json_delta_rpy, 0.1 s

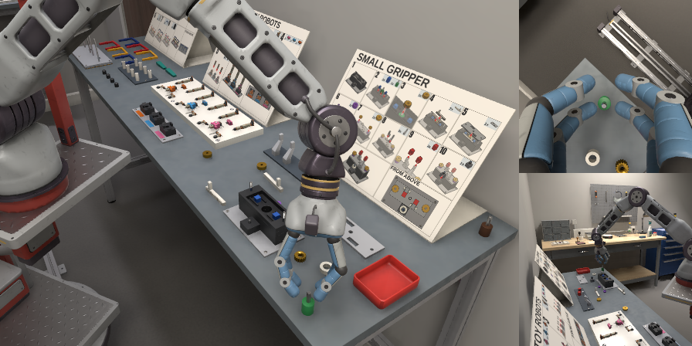R 908 -17 82, 8 -42 -90, -98 -21 1, 22, tips 18 -19 147, 18 19 146, -18 19 147, -18 -19 147. Camera 1030 -471 619, -34 75 -56, 91 41 0

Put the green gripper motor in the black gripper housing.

{"arm": {"position": {"x": 0.9, "y": 0.4, "z": -7.6}, "rotation": {"roll": 0.1, "pitch": -0.2, "yaw": -0.3}}}
